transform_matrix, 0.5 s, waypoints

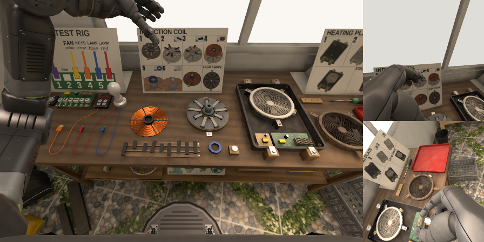R 232 -501 385, 75 34 -57, 8 -90 -43, 9, tips 15 29 125, 15 64 125, 6 44 75, -10 40 66, -21 39 59. L 490 58 422, 9 -73 -68, -99 1 -14, 96, tips 15 12 123, 21 -106 124, 4 -106 125, -13 -107 122, -28 -104 102. Base. Head 0 52. Camera 81 -2 585, 59 0 -81, 0 -100 0
right matrix: 0.661 0.083 0.746 0.232 -0.273 -0.899 0.342 -0.501 0.699 -0.430 -0.572 0.385; gripper: 0.009; thumb: 0.015 0.029 0.125; index: 0.015 0.064 0.125; middle: 0.006 0.044 0.075; ring: -0.010 0.040 0.066; little: -0.021 0.039 0.059
left matrix: -0.109 -0.990 0.093 0.490 -0.684 0.007 -0.729 0.058 0.721 -0.143 -0.678 0.422; gripper: 0.096; thumb: 0.015 0.012 0.123; index: 0.021 -0.106 0.124; middle: 0.004 -0.106 0.125; ring: -0.013 -0.107 0.122; little: -0.028 -0.104 0.102
base: 0.000 0.000 0.000
head: 0.000 0.907

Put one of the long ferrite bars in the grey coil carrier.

right matrix: 0.745 0.364 0.559 0.299 -0.323 -0.536 0.780 -0.391 0.583 -0.762 -0.282 0.357; gripper: 0.010; thumb: 0.015 0.029 0.124; index: 0.015 0.064 0.126; middle: 0.006 0.043 0.075
left matrix: -0.109 -0.990 0.093 0.490 -0.684 0.007 -0.730 0.059 0.721 -0.143 -0.678 0.422
